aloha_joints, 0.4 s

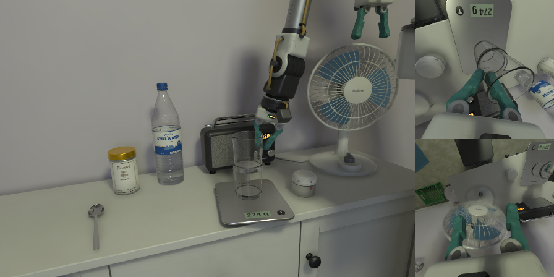R joints -29 11 11 116 -3 54 41, 338 48 415, 0 0 -100, 0 100 0, 72. L joints 6 51 -15 126 -2 -8 -42, 354 337 161, 14 24 -96, 48 83 28, 3. Torso joints 856. Camera -238 640 360, 93 -25 -26, -28 -96 -5
[0.107, 0.886, -0.266, 2.200, -0.034, -0.132, -0.741, 0.04, -0.502, 0.184, 0.197, 2.020, -0.046, 0.941, 0.722, 1.00, 0.856]

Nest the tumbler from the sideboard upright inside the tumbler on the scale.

[0.109, 0.884, -0.265, 2.200, -0.035, -0.129, -0.742, 0.46, -0.502, 0.185, 0.197, 2.020, -0.046, 0.941, 0.722, 1.00, 0.856]
